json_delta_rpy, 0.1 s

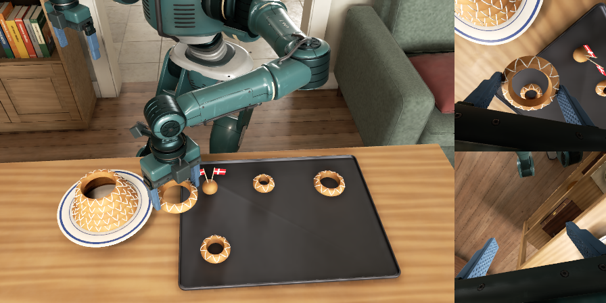R 317 -152 239, 0 0 -100, 0 100 0, 110. L 518 302 140, 1 1 -100, -94 34 0, 88. Base. Camera 904 663 802, -59 -36 -72, -52 86 0

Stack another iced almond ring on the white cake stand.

{"left": {"position": {"x": 8.2, "y": -22.3, "z": 6.4}, "grip": 0.76}}
